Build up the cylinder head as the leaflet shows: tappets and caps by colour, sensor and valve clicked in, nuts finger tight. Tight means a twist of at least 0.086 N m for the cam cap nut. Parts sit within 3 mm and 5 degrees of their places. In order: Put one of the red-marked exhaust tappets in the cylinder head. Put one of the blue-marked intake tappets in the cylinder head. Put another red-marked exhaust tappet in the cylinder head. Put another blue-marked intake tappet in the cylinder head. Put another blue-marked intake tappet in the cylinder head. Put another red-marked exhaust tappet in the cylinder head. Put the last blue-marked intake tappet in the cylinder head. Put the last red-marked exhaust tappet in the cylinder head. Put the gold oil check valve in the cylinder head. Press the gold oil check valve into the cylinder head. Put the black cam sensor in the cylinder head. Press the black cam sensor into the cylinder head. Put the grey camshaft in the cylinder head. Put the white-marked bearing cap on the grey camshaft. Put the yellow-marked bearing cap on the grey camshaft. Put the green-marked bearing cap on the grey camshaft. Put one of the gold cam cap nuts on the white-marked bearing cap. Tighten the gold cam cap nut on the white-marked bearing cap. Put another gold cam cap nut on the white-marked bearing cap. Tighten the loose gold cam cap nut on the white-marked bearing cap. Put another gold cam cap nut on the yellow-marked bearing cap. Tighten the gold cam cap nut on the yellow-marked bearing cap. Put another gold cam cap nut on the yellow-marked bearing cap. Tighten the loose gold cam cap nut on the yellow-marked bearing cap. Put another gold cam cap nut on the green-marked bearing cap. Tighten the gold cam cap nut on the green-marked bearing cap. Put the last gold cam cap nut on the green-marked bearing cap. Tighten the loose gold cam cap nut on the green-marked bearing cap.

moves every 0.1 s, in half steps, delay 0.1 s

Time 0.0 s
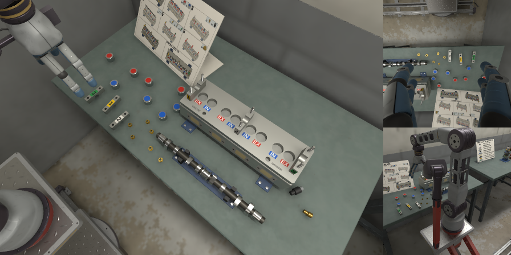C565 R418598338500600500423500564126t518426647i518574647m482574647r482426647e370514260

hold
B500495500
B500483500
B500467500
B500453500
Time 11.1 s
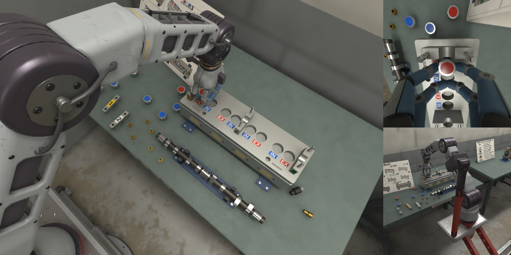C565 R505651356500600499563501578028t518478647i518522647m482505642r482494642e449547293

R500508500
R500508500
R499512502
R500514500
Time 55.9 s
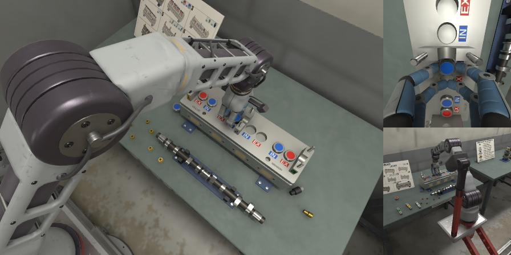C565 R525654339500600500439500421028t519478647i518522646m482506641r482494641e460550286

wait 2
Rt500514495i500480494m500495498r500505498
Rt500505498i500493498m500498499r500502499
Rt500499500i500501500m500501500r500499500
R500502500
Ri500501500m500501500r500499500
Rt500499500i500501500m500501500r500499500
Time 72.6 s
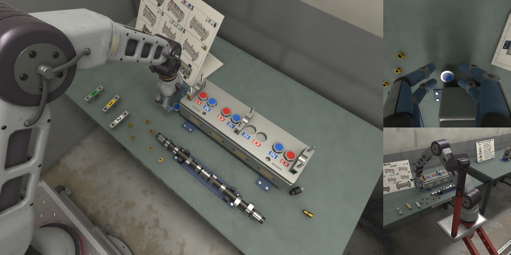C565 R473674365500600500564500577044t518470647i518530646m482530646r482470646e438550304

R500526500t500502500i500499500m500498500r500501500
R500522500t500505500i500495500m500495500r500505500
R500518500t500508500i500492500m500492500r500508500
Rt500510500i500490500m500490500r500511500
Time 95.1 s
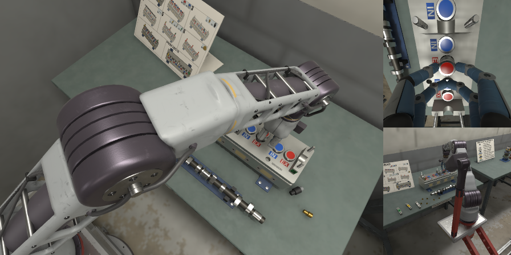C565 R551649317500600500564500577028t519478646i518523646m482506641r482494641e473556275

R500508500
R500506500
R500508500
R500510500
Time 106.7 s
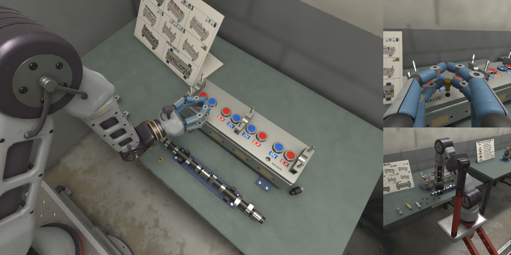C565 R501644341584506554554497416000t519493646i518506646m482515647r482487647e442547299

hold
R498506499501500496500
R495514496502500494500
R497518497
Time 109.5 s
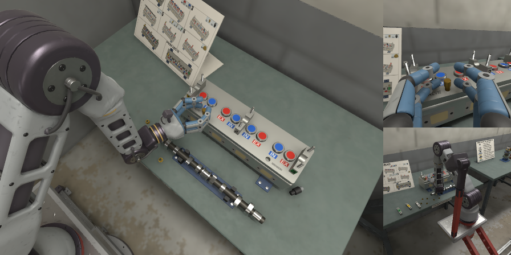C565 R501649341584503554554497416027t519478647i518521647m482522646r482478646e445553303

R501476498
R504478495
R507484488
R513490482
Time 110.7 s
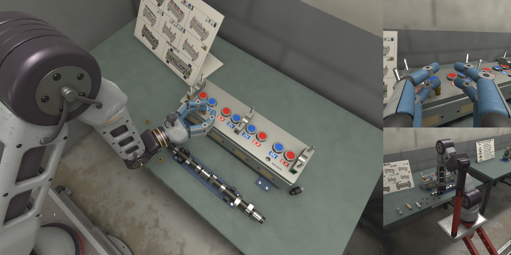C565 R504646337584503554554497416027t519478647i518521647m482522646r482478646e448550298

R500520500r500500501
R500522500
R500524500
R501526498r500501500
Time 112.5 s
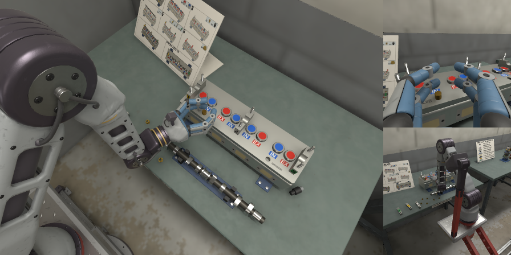C565 R505642337584501554554499416028t519478647i518522647m482522647r482477647e447549297

R538422470520504522500t500490500i500510500m500510500r500490500
R557430457525506539500t500491500i500510500m500510500r500490500
R572442445527508552500
R580456439525512557500
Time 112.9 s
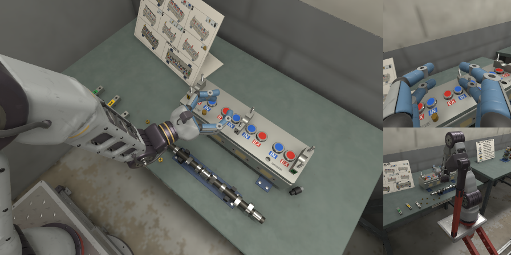C565 R514627330585510552549522416051t519466647i518533647m482533647r482467647e440533279

R584470434522516560500
R584480434518518559500
R585490433514522558500
R586498434509528557500
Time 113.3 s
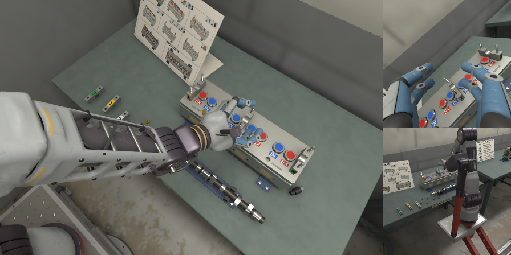C565 R531622316580538546523551417054t519465647i518535647m482535647r482464647e434523259

R585504436506532558500
R583512439504534558500
R579516441502536554500
R574522442502536551500
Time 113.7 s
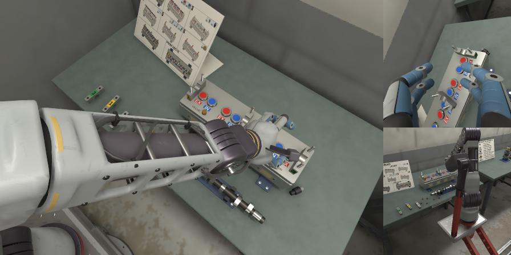C565 R549624303568567530481556419054t519465647i518535647m482536647r482464647e438523254

R576530441502536551500
R579540441499540554500
R579556443498540553500
R577568445496540549500
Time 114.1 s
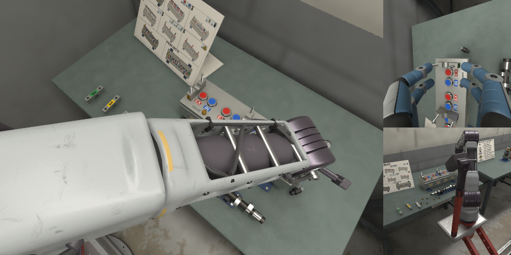C565 R565631290543589515441541431054t519465647i518535647m482536647r482464647e454532254

R570582451496536546500
R559598458495530540500
R545608468496524533500
R531614479495516525500
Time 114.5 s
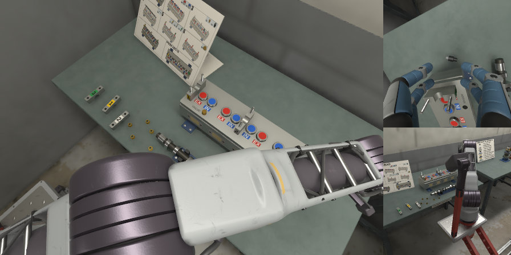C565 R578650280515599504416515447054t519465647i518535647m482536647r482464647e479555256

R519604490496508517500
R508588496497504510500
R504564498498502509500
R503546500499500507500
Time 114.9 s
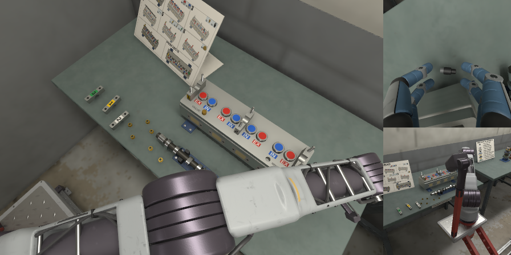C565 R581670278503600501412503453054t519465647i518535647m482536647r482464647e492576257

R502528501499500504500
R500512500499500502500
hold
hold
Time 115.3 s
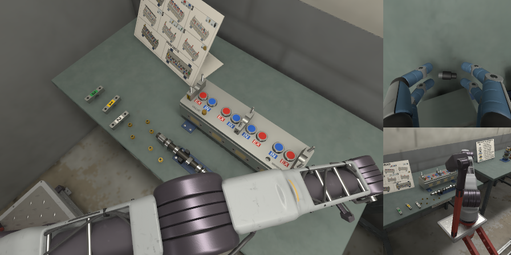C565 R581675278500600500412500453054t519465647i518535647m482536647r482464647e494582258

hold
R499510502
R499522502
R500528500
R500526500t500502500i500498500m500498500r500502500
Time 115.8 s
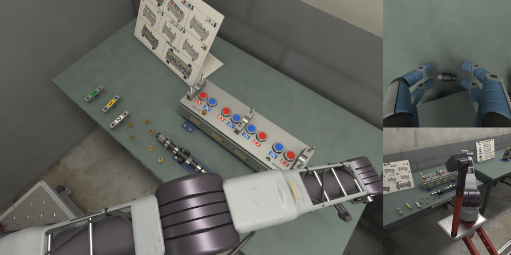C565 R581678278500600500412500453054t519465647i518535647m482536647r482464647e495583258

R500522500t500506500i500495500m500495500r500505500
R500518500t500509500i500491500m500492500r500508500
R500510500t500510500i500489500m500490500r500511500
Rt500506500i500495500m500490500r500510500
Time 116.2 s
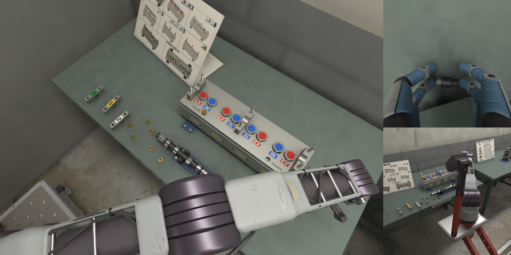C565 R581682278500600500412500453041t519472647i518529647m482530647r482470647e496586258

Rt500505500i500495500m500500499r500500499
Rt500502499i500497499m500496499r500504499
Rt500505498i500492497m500491497r500510497
Rt500508497i500488496m500485496r500516496
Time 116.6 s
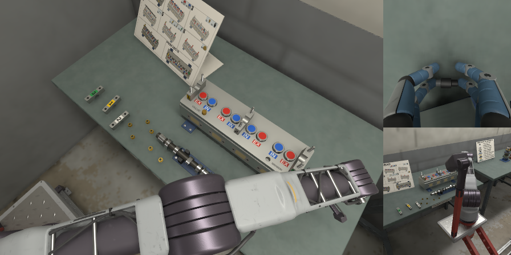C565 R581683278500600500412500453028t519478646i518523646m482529647r482471647e496586258

Rt500508497i500488496m500483495r500517495
hold
R501500498m500484496
R504498495i500499500
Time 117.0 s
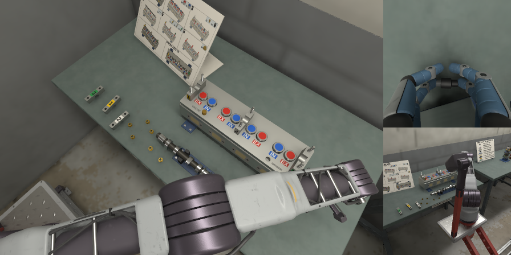C565 R581683278500600500412500453008t519486643i518510642m482528646r482473646e496586258

R509496492
R516494487
R521498481
R522500480t500500501
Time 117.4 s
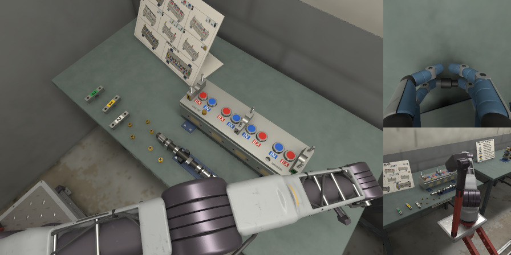C565 R584682276500600500412500453007t519487643i518510642m482528646r482473646e496588257

R521502481
R516502487
R509504492
R505504497
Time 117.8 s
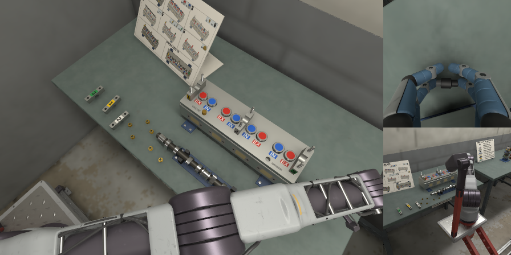C565 R588682273500600500412500453007t519487644i518510642m482528646r482473646e499593255

Rt500492503i500511505m500493501r500506501
R500500500m500492501r500508501
Ri500509503m500490500r500509500
Rt500496500i500506500m500491498r500509498
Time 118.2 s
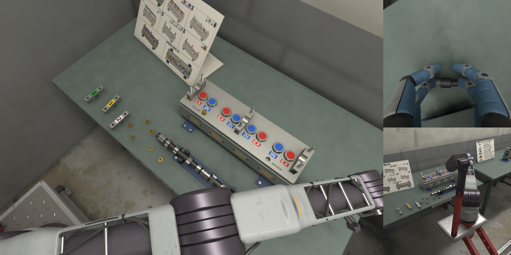C565 R588682272500600500412500453023t519480647i518519646m482528648r482472648e499594255

Rt500494500i500507500m500494498r500506498
Rt500491500i500509500m500498498r500502498
Rt500490500i500511500m500502498r500498498
Rt500489500i500511500m500507498r500494498
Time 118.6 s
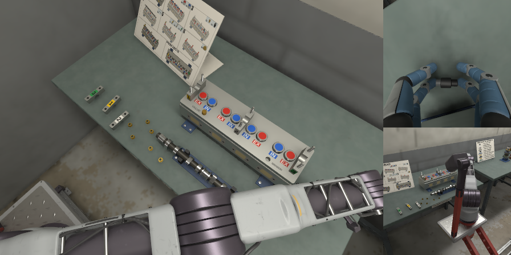C565 R588682273500600500412500453040t519472647i518528646m482529647r482471647e499594255

Rt500493500m500508499r500493498
Rr500493499
Rm500504501r500496501
hold
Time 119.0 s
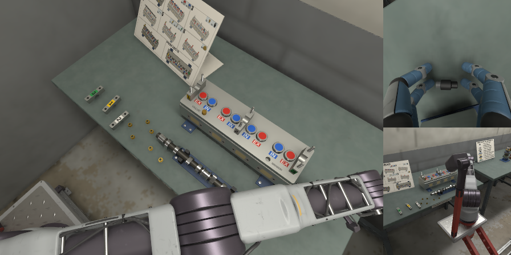C565 R588683273500600500412500453057t519463647i518536646m482536646r482464645e499594255

hold
hold
hold
hold
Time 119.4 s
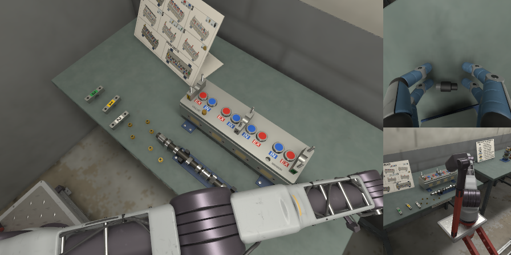C565 R588683273500600500412500453057t519463647i518537646m482538647r482463647e499594255

R500484500
R500470500500498500500t500502500i500498500m500498500r500502500
R502460504500480500500t500505500i500495500m500495500r500505500
R502464507500460500500t500509500i500492500m500491500r500508500
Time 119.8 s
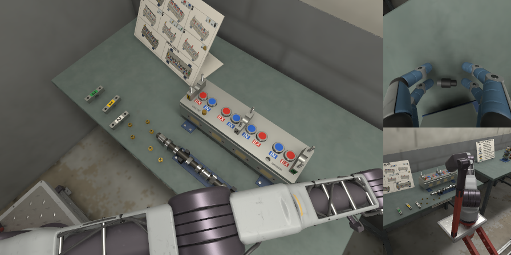C565 R588678273500600500413500451056t519464647i518536646m482537647r482464647e498593255

R504472511500442500500t500510500i500490500m500489500r500511500
R505480512500430500500t500505500i500495500m500495500r500505500
R507488514500424500500t500504500i500495500m500495500r500505500
R505490512500422500500t500503499i500497499m500496499r500504499
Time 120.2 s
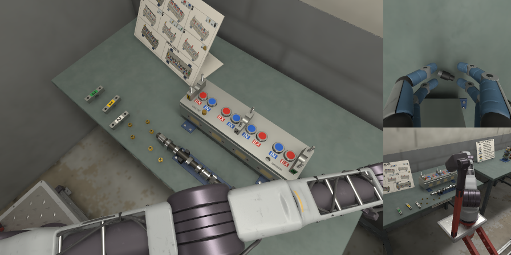C565 R589673275500600500443500418037t519474647i518527646m482528647r482473647e498592256

R505496512500422500500t500507498i500491498m500490498r500509498
R504496514500422500500t500501500i500498500m500498500r500502500
R505498512500424500500t500502500i500496500m500496500r500504500
R505500512500428500500t500497501i500503501m500503501r500497501
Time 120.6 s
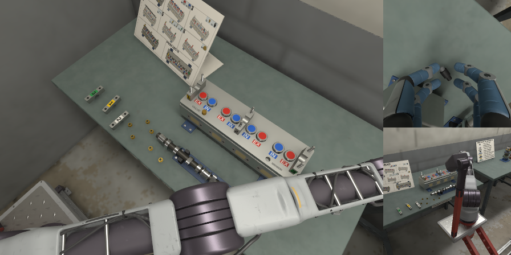C565 R590671278500600500496500400028t519478646i518522646m482522646r482478646e499595257

R505506509500440500500i500502501
R504508508500452500500
R502514504500468500500r500499500
R500516503500482500500
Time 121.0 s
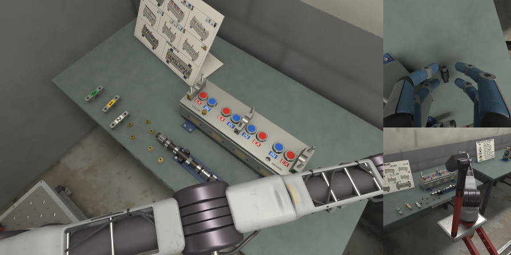C565 R591673280500600500536500407031t519476646i518524647m482524647r482476647e499600258

R502510501500492500500
hold
R500500500
hold
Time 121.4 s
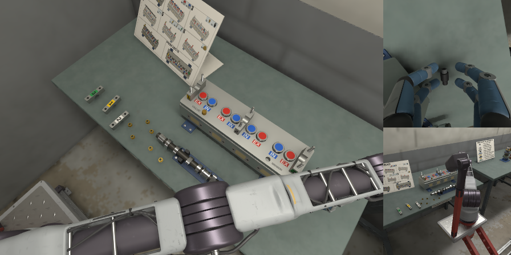C565 R591675280500600500542500409032t519476646i518524647m482524647r482476646e500602259

hold
R499504502
R498506506500498500500
R496512507
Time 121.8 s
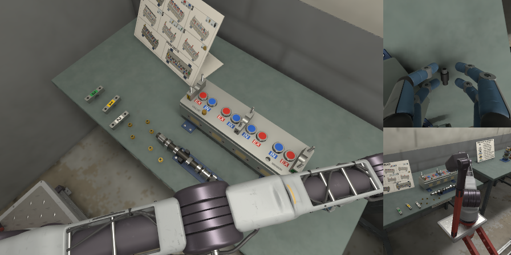C565 R591675280500600500541500409032t519476646i518524647m482524647r482476646e500602259

R498518506
R499524504
R500526503t500501500i500498500m500498500r500501500
R500524500t500505500i500495500m500495500r500505500
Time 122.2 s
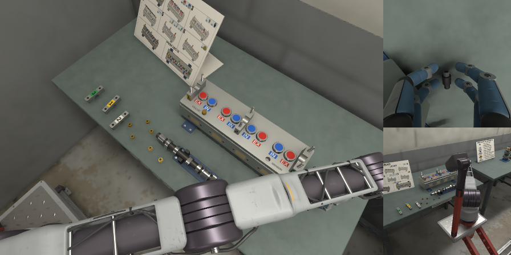C565 R590679281500600500542500409032t519476646i518524647m482524647r482476646e500602259

R500516500i500495500
R500508500t500505500i500495500m500495500r500505500
Rt500505500i500495500m500495500r500505500
Rt500505500i500495500m500495500r500505500
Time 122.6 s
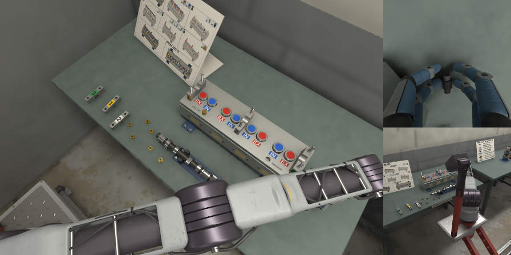C565 R590682281500600500542500409020t519482646i518518647m482518647r482481647e500604259

Rt500505500i500495500m500499500r500499500
Rt500505500i500495500r500499500
Rt500505500i500495500
Rt500505500i500495500
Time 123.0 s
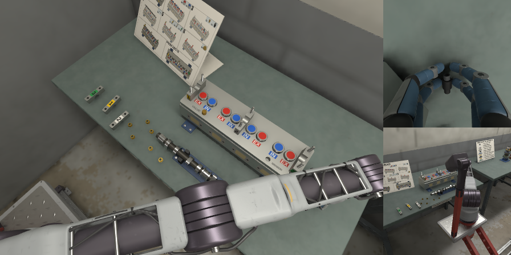C565 R590682281500600500542500409008t519488646i518512647m482517647r482481647e500604259

Rt500505500i500494500
Rt500505500i500494500
Rt500501500i500498499m500496499r500504499
R500498500t500503498i500493496m500491497r500509497
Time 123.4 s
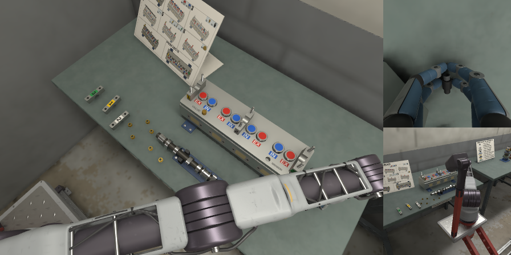C565 R590682281500600500542500409000t519493647i518507647m482517647r482481647e500604259

R500484500t500501498i500496497m500494498r500506498
R500464500500500497500
R498438499501500496500
R496416499501500496500
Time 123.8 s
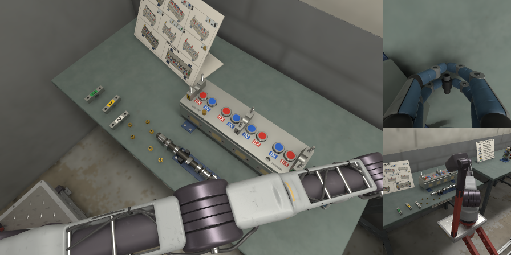C565 R590677281501600500542500409000t519493646i518506646m482516647r482482647e499601259

R494394500502500491500
R492382504503500484500
R484378507505500478500
R474386512508502472500
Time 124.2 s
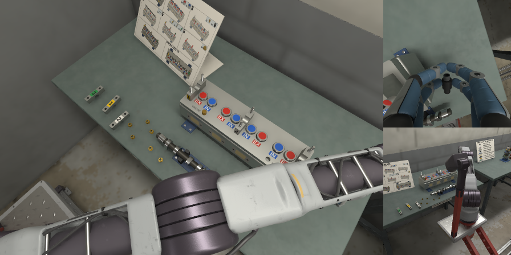C565 R589655282510599502542498409000t519493646i518506646m482516647r482482647e494581258

R464398514511502462500
R457412517513502456500
R451430519514502452500
R449448520516502450500
